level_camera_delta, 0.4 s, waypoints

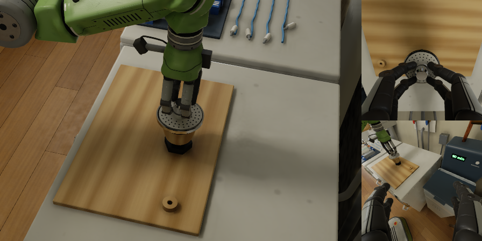R -231 539 298, 67 61 41, 45 10 -89, 126, tips 18 -74 147, 18 74 147, -18 74 147, -18 -74 147. L 33 677 715, 0 100 0, 24 0 97, 21, tips 18 19 147, 18 -18 147, -18 -18 147, -18 18 147. Base. Camera 807, 3 71 70, 100 -5 0

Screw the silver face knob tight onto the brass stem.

R500500500 L500500500500390500499t500499500i500500500m500500500r500500500 B500500500
